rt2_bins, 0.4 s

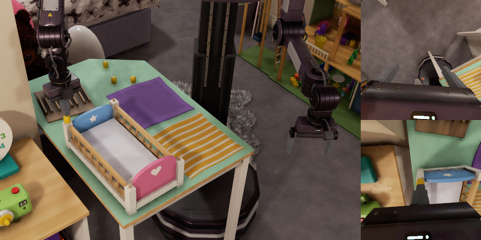R 291 -515 902, 4 3 -100, -64 77 0, 0. L 450 264 909, 0 -1 -100, 0 -100 1, 110. Base. Camera 1531 -169 1964, -75 2 -66, 0 100 4

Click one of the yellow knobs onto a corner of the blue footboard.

0 128 128 120 124 132 128 254 128 128 128 128 128 128 0 128 128 128
